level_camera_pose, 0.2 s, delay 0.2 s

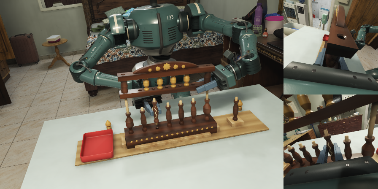R -5 499 837, 29 8 -95, -96 1 -29, 20. L 159 426 855, -95 28 -14, -14 1 99, 33. Base. Camera 623, -5 45 89, 99 11 0
R499625459529508405404501471020 L540606464405528486486501599033 B500500500

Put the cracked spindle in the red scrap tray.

R494625469523516404403507478000 L540609464406531486486500599000
